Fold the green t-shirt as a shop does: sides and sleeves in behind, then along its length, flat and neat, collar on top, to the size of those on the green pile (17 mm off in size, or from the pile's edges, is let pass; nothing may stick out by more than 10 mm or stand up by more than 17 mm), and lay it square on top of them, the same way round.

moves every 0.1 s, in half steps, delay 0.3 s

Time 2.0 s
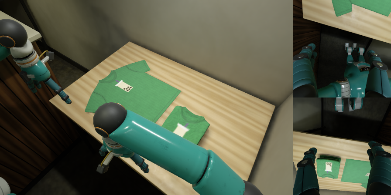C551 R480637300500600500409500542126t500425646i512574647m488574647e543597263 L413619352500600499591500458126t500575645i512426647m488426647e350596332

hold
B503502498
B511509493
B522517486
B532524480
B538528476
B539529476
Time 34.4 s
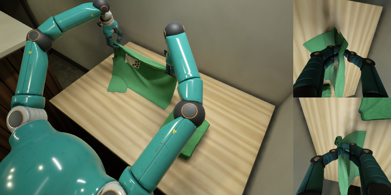C551 R531644405513598518442522421000t500494642i512506645m488506645e530612324 L457644460513598518558478578001t500510644i512492645m488491645e388603410

R509464505508500493500 L507466504507500495500e501488494
R509460505508500493500 L509460505508500493500e503490495
R509458505508500493500 L509458505508500493500e505494496
R510458506508500493500 L509456505508500493500e505498498
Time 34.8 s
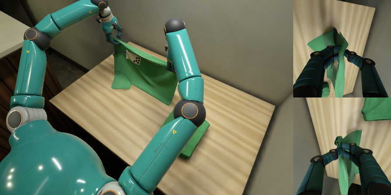C551 R532638405516596522443527423000t500494642i512506645m488506645e529609323 L458638461516596522557473577001t500510644i512492645m488491645e388600409

R512456507509500492500 L510456506510500494500
R512454507511500493500 L511456509511500493500
R512454507511500493500 L511454509509500492500
R512456507509500492500 L509454508509500492500
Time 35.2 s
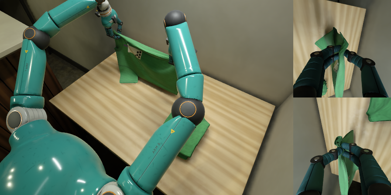C551 R534629407521594528444535425000t500494642i512506645m488506645e527605323 L460629462521594528556465575001t500510644i512492645m488491645e388599408

R511456509509500492500m500482491 L509456508511500493500e510496499
R508456509508500493500 L509458508510500494500
R511458509508502493500 L510462510508498493500
R511462509510500494500 L510460510508498493500
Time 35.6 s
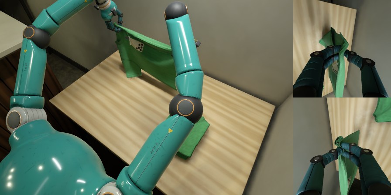C551 R537619408526590535447543428000t500494643i512506645m488506645e525601322 L463619464526590534554457572001t500510644i512492645m488492645e390596406

R509466508508500493500 L509464508508500493500
R509466508508500493500 L509468508507500495500
R507470508507500495500 L507472508507500495500
R507476508505500496500 L506476506506500497500
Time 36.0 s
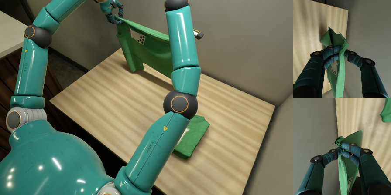C551 R539611410530587540448550430000t500494643i512506645m488506645e521598323 L465611466530587540551450570001t500510644i512492645m488492645e393595405

R506480506505500496500t500522487 L504480505505500496500
R504484505 L504484505
hold
Ri500481490
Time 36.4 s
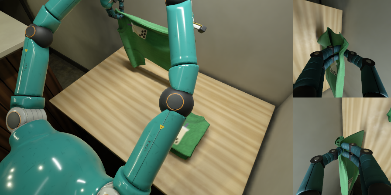C551 R541603412533583545451556433000t500494643i512506645m488506645e518596324 L467604468533583545550444567001t500510644i512492645m488492645e395593404

L500500500
hold
hold
hold
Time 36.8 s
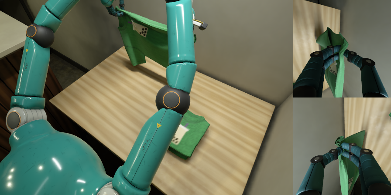C551 R542601413534582546451557434000t500494643i512506645m488506645e516595324 L468602468534582546549443566001t500510644i512492645m488492645e397593403

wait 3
R500502500 L500502500
R500506500499500502500 L498504499499500502500
R498508499496500502500 L498508499496500502500
R497510498494500503500 L499510497494500503500
R498512496493500505500 L498512496493500505500
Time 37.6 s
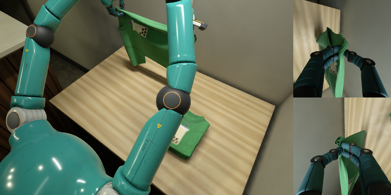C551 R542602413534582546451557434000t500494643i512506645m488506645e516595324 L468602468534582546549443566001t500510644i512492645m488492645e397593403

R498514495494500506500 L497514498494500506500
R497516494493500505500 L496516495494500506500
R495516493493500505500 L495518493492500507500
R492518493492500507500 L493518492490500506500
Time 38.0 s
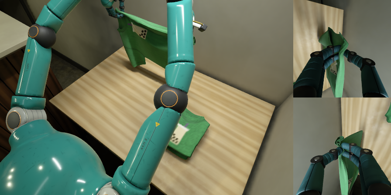C551 R541604412531585542449552432000t500494643i512506645m488506645e515596326 L467604467531585542551447568001t500510644i512492645m488492645e398593403

R493520489491502508500 L493520489490500506500
R490522485489500507500 L490522485491500508500
R488522484489500507500 L488524484491500508500
R488524481489500507500e514502492 L487524483489500507500
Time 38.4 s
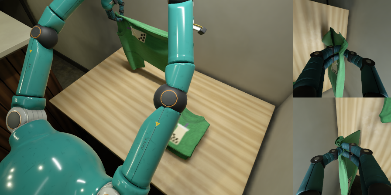C551 R540608411527589537447546429000t500494643i512506645m488506645e515597327 L466608466528589537553454571001t500510644i512492645m488492645e400594403

R486526480489500507500 L486524480489500507500
R485526478489500507500 L482526478489500507500
R482530476488500509500 L482530476488500509500
R481530473488500509500 L480530475488500509500
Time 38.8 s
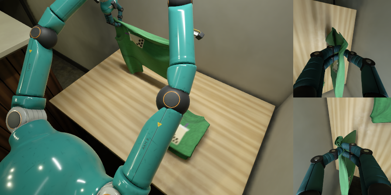C551 R538613407523592531445538426000t500494643i512506645m488506645e517598326 L463613463523592531555462574001t500510644i512492645m488492645e398595404

R482530471488500509500 L481530473488500509500
R480532470488500509500 L480530470489500507500
R477532471491500508500 L477532471489500507500
R476534470491500508500 L477534471489500507500
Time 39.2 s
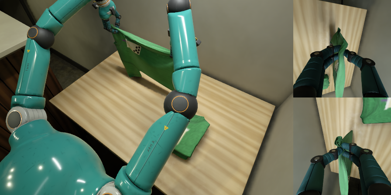C551 R533620401517596522443527423000t500494643i512506645m488506645e522600324 L459620457516596522557473577001t500510644i512492645m488491645e394597406

R478534469488500509500 L477534471489500507500
R478534469488500509500e520504481 L478534469489500507500
R477532471489500507500e516498479 L478532469489500507500
R480532470492500507500e520504481 L479532472491500508500
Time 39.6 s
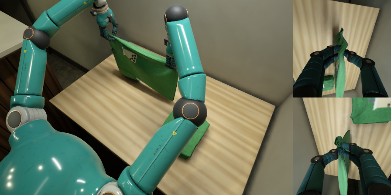C551 R528627395511598515441518421000t500494643i512506645m488506645e528603321 L454627450511598514558482579001t500510644i512492645m488491645e388599408

R481532473492500507500e520512486 L480532475492500507500
R482530476492500507500e517512487 L482530476493500505500
R483528477492500507500e515512490 L482528476493500505500
R484524479493500505500e511506488 L484524479493502505500
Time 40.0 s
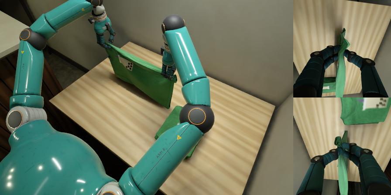C551 R524634388506600507441509420000t500494643i512506645m488506645e533605317 L449634443505600507559491580001t500510644i512492645m488491645e383601410

R486522480495500504500m500481490e508494486 L487522483494500503500
R488518484495500504500e506496490 L490518485494500503500
R491514488e506502494 L491514488
Re504502498
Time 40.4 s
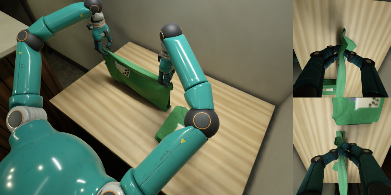C551 R520640383502600502440503420000t500494643i512506645m488506645e536607314 L445640438501600502560497580001t500510643i512492645m488491645e378603410

R499504497499500502500 L498504499
R500500500
hold
hold
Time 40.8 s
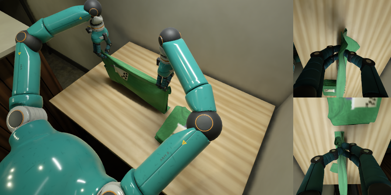C551 R518642381500600500440501420000t500494643i512506645m488506645e537606312 L444642436500600500560500580001t500510643i512492645m488491645e376604411

hold
hold
hold
hold
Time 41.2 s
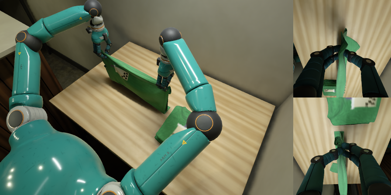C551 R518643381500600500440500420000t500494643i512506645m488506645e537607312 L444643436500600500560500580001t500510643i512492645m488491645e376604411

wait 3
R499504497 L498502496501500503500
R496506495 L495506493500500504500
R495510493 L494510490499500506500
R493512492 L493512489501500507500
R493516489 L491514488501500507500e498494496
R493516489 L491516488500500509500
R495518493 L493518489500500509500
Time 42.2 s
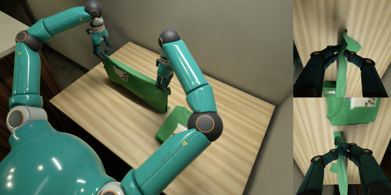C551 R518644380500600500440500420000t500494643i512506645m488506645e538607312 L443644435497600500560502580001t500510643i512492645m488491645e376604411

R496520495 L494520490499500506500
R498522499 L496522495500500504500
R502522501 L498524499498500503500
R505524507 L502526505
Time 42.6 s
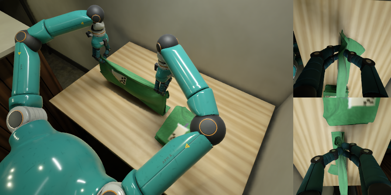C551 R516647378500600500440500420000t500494643i512506645m488506645e540609310 L441647432491600500560505580001t500510643i512492645m488491645e376604410

R506526513497500501500e499506506 L506528510497500501500
R509528517 L509528517
R511526518497500501500 L512528519497500498500
R515526518 L516528521
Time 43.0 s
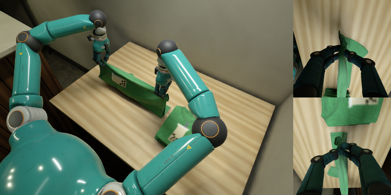C551 R517652378500600500440500420000t500494643i512506645m488506645e541611310 L441652432489599499559507580001t500510643i512492645m488491645e376606411

R515526518499500502500 L516526521498500496500
R514526520499500502500 L514526520
R512526519499500502500 L514526520499500497500
R513524517499500502500 L514526520
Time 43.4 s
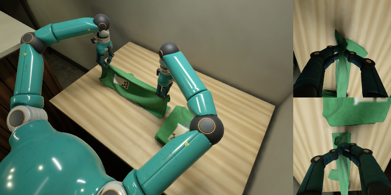C551 R519658382499600498440498420000t500494643i512506645m488506645e541613313 L443658436489599497559509580001t500510643i512492645m488491645e379608413

R513524517497500501500 L514526520499500497500
R512524516497500501500 L513526517
R512522516499500502500 L511524518498500499500
R512522516499500502500 L511522518499500497500
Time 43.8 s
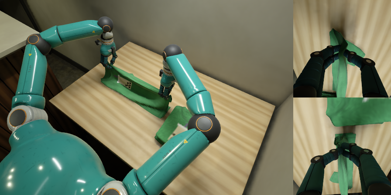C551 R522664386497600497440496420000t500494643i512506645m488506645e540617316 L446664440491600496559509580001t500510643i512492645m488491645e382611414

R512522516 L512520516499500497500
R510520515497500501500 L512520516
R511516513 L512518516498500499500
R509516512 L511516513499500497500
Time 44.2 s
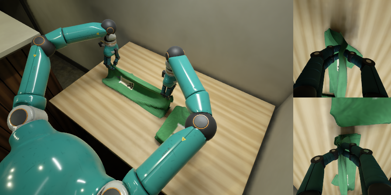C551 R524669389496600495440494420000t500494643i512506645m488506645e539620319 L449669444493600495560509580001t500510643i512492645m488491645e385614415

R509514512500500500500 L509516512
R507514511499500502500 L507514511
R507510508e493498508 L506512510498500499500
R505508507e495500504 L507510508
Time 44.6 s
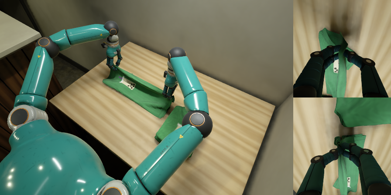C551 R527673392496600494440493420000t500494643i512506645m488506645e537623322 L452673447494600494560509580001t500510643i512492645m488491645e389616416

R503504506e496502507 L506506506
R502506504
R502500501500500500500
hold
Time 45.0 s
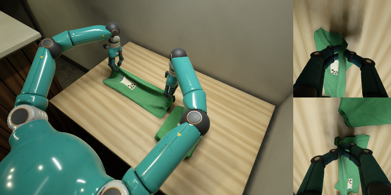C551 R528675394495600494440492420000t500494643i512506645m488506645e536623324 L453676449495600493560509580001t500510643i512492645m488491645e391618417

L499500502
hold
hold
hold
